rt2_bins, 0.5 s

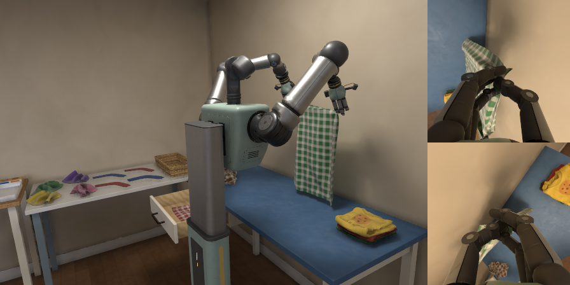R 646 -128 1393, 50 3 -87, -72 -55 -43, 0, tips 0 4 139, 23 -7 141, 0 17 151, -23 -8 141. L 645 199 1421, 49 -4 -87, 87 3 49, 0, tips 0 1 141, 23 4 142, 0 -15 149, -23 -1 144. Base. Camera -666 -1031 1559, 50 84 -21, 86 -52 -5

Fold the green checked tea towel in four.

0 108 137 110 138 136 112 255 128 128 128 128 128 128 128 128 128 128 128 128 108 136 106 128 135 127 255 128 128 128 128 128 128 128 128 128 128 128 128 128 128 128
